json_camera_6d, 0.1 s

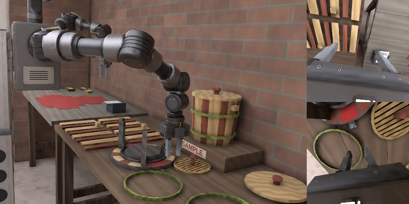R 78 204 1176, -6 98 19, 89 -3 46, 36. L -317 -168 1923, -6 98 19, -44 -20 88, 110. Base. Camera 1311, 6 -98 -20
{"right": {"position": [0.078, 0.204, 1.176], "rotation": [-0.456, -0.200, 0.867, 0.888, -0.035, 0.459], "gripper": 0.036}, "left": {"position": [-0.317, -0.168, 1.923], "rotation": [-0.898, 0.034, -0.439, -0.436, -0.201, 0.877], "gripper": 0.110}, "base": [0.000, 0.000, 0.000]}

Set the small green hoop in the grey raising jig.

{"right": {"position": [0.100, 0.236, 1.147], "rotation": [-0.328, -0.205, 0.922, 0.943, -0.015, 0.332], "gripper": 0.036}, "left": {"position": [-0.317, -0.167, 1.924], "rotation": [-0.898, 0.034, -0.439, -0.436, -0.201, 0.877], "gripper": 0.110}, "base": [0.000, 0.000, 0.000]}
